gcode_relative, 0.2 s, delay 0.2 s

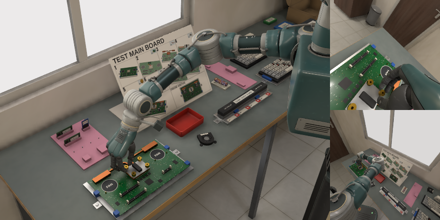R 573 139 856, -4 -9 -100, 40 91 -9, 14, tips 15 32 124, 24 61 126, 6 61 125, -10 42 59, -21 39 54. Base. Camera 189 948 1802, 23 -75 -63, -96 -29 0

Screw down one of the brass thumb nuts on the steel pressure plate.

G91 G1 X-0.2 Y0.6 Z-2.0 A0.0 B0.2 C17.9 S17.0
M100 (thumb) -0.1 0.2 -1.1
M100 (index) 0.7 1.7 0.1
M100 (ring) 0.1 -0.3 1.8
M100 (little) 0.0 0.1 2.4
